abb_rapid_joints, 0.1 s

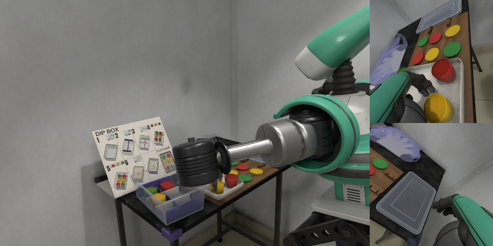R joints -31 57 64 140 74 -85 18, 354 -385 999, 1 0 -100, 100 1 1, 96, tips 15 -12 123, 21 106 124, 4 106 125, -13 107 122, -28 104 102. L joints 89 70 -97 122 80 -41 -2, 436 147 848, -1 0 -100, -57 83 0, 63, tips 15 -8 124, 24 -86 125, 6 -86 125, -10 -40 66, -22 -39 59. Torso joints 224. Base. Camera -221 845 1341, 74 -62 -24, -65 -76 -5
T_ROB_R: MoveAbsJ [-31.4,56.9,64.0,139.8,74.1,-85.4,18.5], vmax, fine, tool0;
T_ROB_R: g_MoveTo 96.0;
T_ROB_R: Set_thumb [15.0,-12.1,123.0];
T_ROB_R: Set_index [21.1,105.7,124.2];
T_ROB_R: Set_middle [4.0,106.4,125.3];
T_ROB_R: Set_ring [-12.5,106.8,121.6];
T_ROB_R: Set_little [-28.2,104.4,102.2];
T_ROB_L: MoveAbsJ [89.3,69.5,-97.4,122.3,80.3,-41.4,-2.2], vmax, fine, tool0;
T_ROB_L: g_MoveTo 63.2;
T_ROB_L: Set_thumb [14.7,-7.7,124.5];
T_ROB_L: Set_index [24.0,-85.8,125.3];
T_ROB_L: Set_middle [6.0,-85.9,125.1];
T_ROB_L: Set_ring [-10.2,-40.2,66.1];
T_ROB_L: Set_little [-21.6,-38.9,59.4];
Set_torso [223.6];
Set_base [0.0,0.0,0.0];

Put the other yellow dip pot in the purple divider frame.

T_ROB_R: Set_thumb [14.9,-12.0,123.1];
T_ROB_R: Set_index [21.1,105.6,124.3];
T_ROB_R: Set_middle [3.9,106.3,125.3];
T_ROB_R: Set_ring [-12.6,106.7,121.6];
T_ROB_R: Set_little [-28.2,104.3,102.2];
T_ROB_L: g_MoveTo 40.4;
T_ROB_L: Set_thumb [14.8,-20.1,124.5];
T_ROB_L: Set_index [24.0,-73.8,125.3];
T_ROB_L: Set_middle [6.0,-74.0,125.1];
T_ROB_L: Set_ring [-10.3,-40.3,65.9];
T_ROB_L: Set_little [-21.4,-38.9,59.5];
Set_base [0.0,-0.2,0.0];
